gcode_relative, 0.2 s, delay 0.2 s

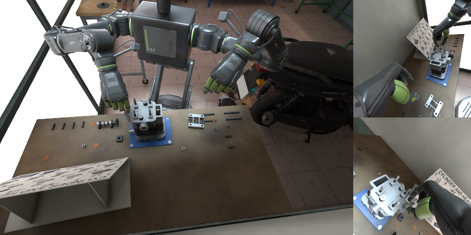R 508 -7 1015, 1 -1 -100, 81 58 0, 5, tips 11 32 125, 21 59 125, 6 45 70, -10 42 62, -21 40 56. L 403 273 1090, -8 -24 -97, -94 34 -1, 17, tips 15 -24 125, 15 -69 125, 6 -43 75, -10 -40 66, -21 -39 60. Base. Camera 822 246 1498, -54 -10 -83, -24 97 3

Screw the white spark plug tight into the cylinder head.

T1 G91 G1 X0.0 Y0.0 Z0.0 A0.0 B0.0 C0.0 S0.0
T1 M100 (thumb) 10.5 10.1 -1.5
T1 M100 (index) -4.9 -11.2 -3.5
T2 G91 G1 X0.0 Y0.0 Z0.0 A0.0 B0.0 C0.0 S17.2
